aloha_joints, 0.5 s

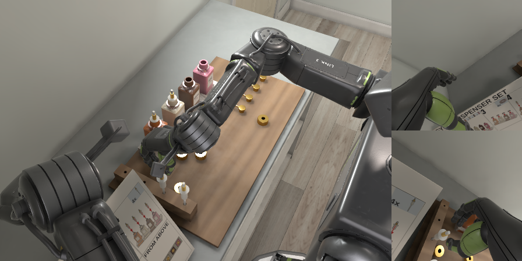R joints 97 2 -88 93 60 -96 96, 477 91 191, 0 0 -100, 99 -12 0, 31, tips 15 24 125, 24 70 125, 6 70 125, -10 41 66, -21 39 60. L joints -12 126 35 95 112 -70 25, 467 356 411, 0 0 -100, -100 0 0, 96, tips 15 12 123, 21 -106 124, 4 -106 125, -13 -107 122, -28 -104 102. Torso joints 440. Base. Camera 158 455 920, 32 -54 -78, -86 -51 -1
[-0.209, 2.198, 0.610, 1.650, 1.963, -1.220, 0.441, 1.00, 0.015, 0.012, 0.123, 0.021, -0.106, 0.124, 0.004, -0.106, 0.125, -0.013, -0.107, 0.122, -0.028, -0.104, 0.102, 1.692, 0.027, -1.543, 1.617, 1.049, -1.675, 1.673, 0.32, 0.015, 0.024, 0.125, 0.024, 0.070, 0.125, 0.006, 0.070, 0.125, -0.010, 0.041, 0.066, -0.021, 0.039, 0.060, 0.440, 0.000, 0.000, 0.000]

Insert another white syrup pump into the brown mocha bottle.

[-0.209, 2.198, 0.610, 1.649, 1.963, -1.220, 0.441, 1.00, 0.015, 0.012, 0.123, 0.021, -0.106, 0.124, 0.004, -0.106, 0.125, -0.013, -0.107, 0.122, -0.028, -0.104, 0.102, 1.668, 0.021, -1.561, 1.617, 1.025, -1.662, 1.686, 0.26, 0.015, 0.030, 0.124, 0.023, 0.068, 0.125, 0.006, 0.068, 0.125, -0.010, 0.041, 0.066, -0.021, 0.039, 0.060, 0.440, 0.000, 0.000, 0.000]
